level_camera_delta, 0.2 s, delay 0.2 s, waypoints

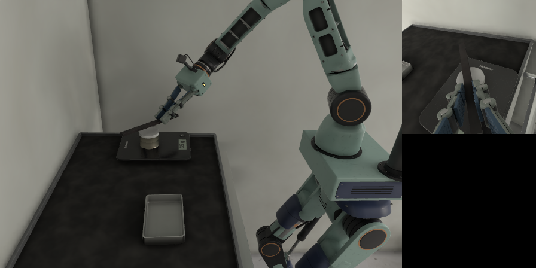R -97 450 914, -58 59 -56, -69 0 72, 15. Camera 552, 2 49 87, 100 -4 0

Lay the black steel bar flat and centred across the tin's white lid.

R495510498500499501485
